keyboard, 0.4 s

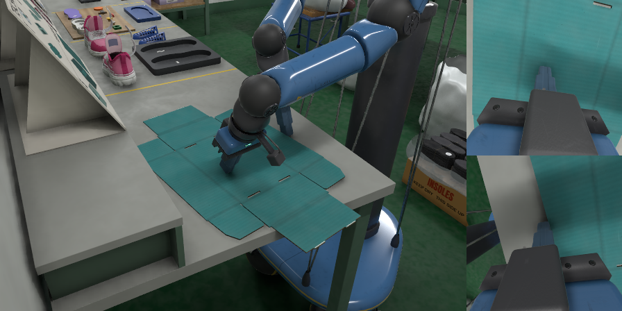R 135 542 916, 23 94 -26, -85 6 -53, 0. L -12 539 760, -27 91 33, 79 1 62, 0. Base. Camera 558, 0 56 83, 100 0 0

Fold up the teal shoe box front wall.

R> a7 r13 k11 q11 l1
